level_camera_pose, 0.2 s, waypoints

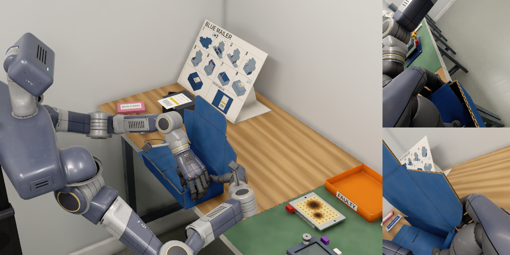R 86 1129 1520, -67 35 66, 70 0 71, 48, tips 15 15 124, 21 78 125, 4 79 125, -13 78 122, -27 81 109. L -4 1178 1477, 12 99 -3, -50 9 86, 42, tips 16 -13 123, 21 -70 125, 4 -71 124, -13 -70 122, -28 -72 110. Base. Camera 1221, 0 53 85, 100 0 0
R521782630433535566570500571048t500500500i500500500m500500500r500500500l500500500 L499794619512599497450509586042t500500500i500500500m500500500r500500500l500500500 B500500500

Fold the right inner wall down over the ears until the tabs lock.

Rl500499500 L499793620510599501449505586050t500504500i500496500m500495500r500496500l500495500
